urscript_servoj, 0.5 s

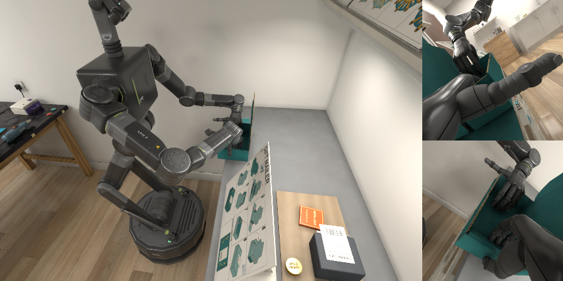R joints 61 24 -81 84 82 -54 -33, 437 9 861, -1 -5 -100, 7 100 -5, 30, tips 15 27 124, 21 71 125, 4 72 125, -13 75 121, -28 69 109. L joints 25 21 -6 60 86 -97 -95, 421 195 813, -8 -47 -88, 1 88 -47, 60, tips 123 -19 41, 21 -91 126, 3 -96 126, -13 -91 122, -28 -92 108. Torso joints 370. Base. Camera 491 -794 1606, -14 76 -64, 99 15 -4
servoj([1.0605, 0.4149, -1.4172, 1.4717, 1.4238, -0.9437, -0.5722]) # right
rq_move(177) # right
set_thumb([0.015, 0.027, 0.124]) # right
set_index([0.021, 0.071, 0.125]) # right
set_middle([0.004, 0.072, 0.125]) # right
set_ring([-0.013, 0.075, 0.121]) # right
set_little([-0.028, 0.069, 0.109]) # right
servoj([0.4313, 0.3727, -0.0999, 1.0498, 1.5048, -1.6921, -1.6564]) # left
rq_move(95) # left
set_thumb([0.123, -0.019, 0.041]) # left
set_index([0.021, -0.091, 0.126]) # left
set_middle([0.003, -0.096, 0.126]) # left
set_ring([-0.013, -0.091, 0.122]) # left
set_little([-0.028, -0.092, 0.108]) # left
set_torso([0.370])
set_base([0.000, 0.000, 0.0000])

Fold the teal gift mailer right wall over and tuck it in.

servoj([1.1031, 0.3774, -1.4574, 1.4530, 1.3738, -1.0202, -0.5016]) # right
rq_move(233) # right
set_thumb([0.015, 0.033, 0.122]) # right
set_index([0.021, 0.064, 0.124]) # right
set_middle([0.004, 0.068, 0.125]) # right
set_little([-0.028, 0.068, 0.109]) # right
servoj([0.4376, 0.3672, -0.1106, 1.0167, 1.4939, -1.6927, -1.6636]) # left
rq_move(102) # left
set_index([0.022, -0.090, 0.126]) # left
set_middle([0.003, -0.093, 0.127]) # left
set_little([-0.027, -0.093, 0.108]) # left
set_base([0.000, 0.000, 0.0001])
